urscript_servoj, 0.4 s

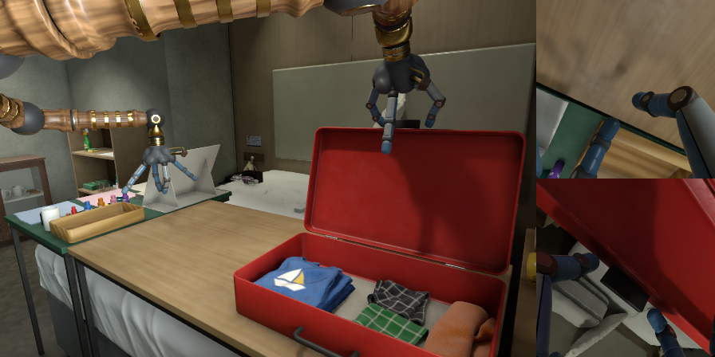R joints 54 97 -88 75 85 -66 -69, 915 -466 428, 48 1 -87, -3 100 0, 94, tips 0 -57 179, 146 0 157, 0 57 179, -146 0 157. L joints 57 74 -90 82 74 -88 102, 744 436 159, -1 0 -100, -23 -97 0, 31, tips 0 25 179, 146 0 158, 0 -25 179, -146 0 158. Torso joints 397. Base. Camera -14 -768 502, 74 63 -23, 64 -77 -4
servoj([0.9499, 1.6848, -1.5296, 1.3124, 1.4882, -1.1605, -1.1968]) # right
rq_move(132) # right
set_thumb([0.000, -0.057, 0.179]) # right
set_index([0.146, 0.000, 0.157]) # right
set_middle([0.000, 0.057, 0.179]) # right
set_ring([-0.146, 0.000, 0.157]) # right
servoj([0.9914, 1.2877, -1.5637, 1.4317, 1.2898, -1.5386, 1.7795]) # left
rq_move(215) # left
set_thumb([0.000, 0.025, 0.179]) # left
set_index([0.146, 0.000, 0.158]) # left
set_middle([0.000, -0.025, 0.179]) # left
set_ring([-0.146, 0.000, 0.158]) # left
set_torso([0.397])
set_base([0.000, 0.000, 0.0000])

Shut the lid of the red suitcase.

servoj([0.9416, 1.6832, -1.5464, 1.3010, 1.4905, -1.1439, -1.1985]) # right
rq_move(131) # right
set_middle([0.000, -0.026, 0.179]) # left
set_ring([-0.145, 0.000, 0.158]) # left
set_base([0.000, 0.000, 0.0001])
